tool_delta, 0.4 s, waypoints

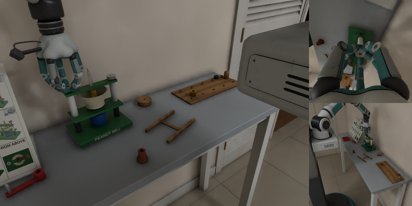R -264 254 567, 0 100 0, 9 0 100, 23, tips 0 -19 146, 18 -6 146, 11 16 146, -12 16 146, -19 -7 147. Base. Camera 1288, -2 49 87, 100 4 0

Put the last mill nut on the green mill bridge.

R501500501500501569486t500511494i485503492m489488492r509489492l516506491 B500500500
